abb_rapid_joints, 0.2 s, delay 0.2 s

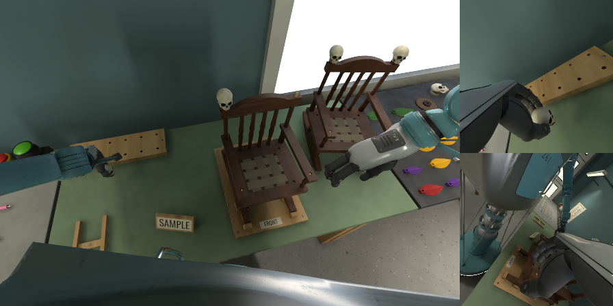R joints 38 58 -37 116 99 -84 -57, 343 -225 1043, 0 -1 -100, -20 98 -1, 53, tips 15 13 124, 24 80 126, 6 80 125. L joints 30 67 -67 99 16 -58 102, 400 458 840, 0 0 -100, -73 -68 0, 31, tips 15 -22 124, 23 -68 125, 6 -69 125. Torso joints 415. Base. Camera 106 8 1459, 55 6 -84, 11 -99 0
T_ROB_R: MoveAbsJ [38.0,58.0,-36.5,115.9,98.7,-83.5,-57.3], vmax, fine, tool0;
T_ROB_R: g_MoveTo 52.5;
T_ROB_R: Set_thumb [14.6,12.9,124.3];
T_ROB_R: Set_index [23.6,80.3,125.5];
T_ROB_R: Set_middle [6.3,80.4,125.3];
T_ROB_L: MoveAbsJ [29.7,67.5,-67.1,98.8,15.7,-58.2,101.9], vmax, fine, tool0;
T_ROB_L: g_MoveTo 31.2;
T_ROB_L: Set_thumb [15.3,-22.0,124.2];
T_ROB_L: Set_index [23.4,-67.9,125.0];
T_ROB_L: Set_middle [6.0,-68.6,125.1];
Set_torso [415.4];
Set_base [0.0,0.0,0.0];

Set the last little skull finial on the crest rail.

T_ROB_R: MoveAbsJ [37.9,58.0,-36.6,115.8,98.6,-83.5,-57.4], vmax, fine, tool0;
T_ROB_R: g_MoveTo 52.7;
T_ROB_R: Set_thumb [14.7,12.9,124.3];
T_ROB_R: Set_index [23.6,80.5,125.5];
T_ROB_R: Set_middle [6.3,80.5,125.3];
T_ROB_L: MoveAbsJ [38.7,66.0,-68.1,108.4,21.1,-65.0,90.4], vmax, fine, tool0;
T_ROB_L: g_MoveTo 16.4;
T_ROB_L: Set_thumb [16.2,-29.0,123.1];
T_ROB_L: Set_index [23.1,-65.0,124.4];
T_ROB_L: Set_middle [5.8,-64.9,124.2];
Set_torso [416.3];
Set_base [-0.1,0.2,0.0];
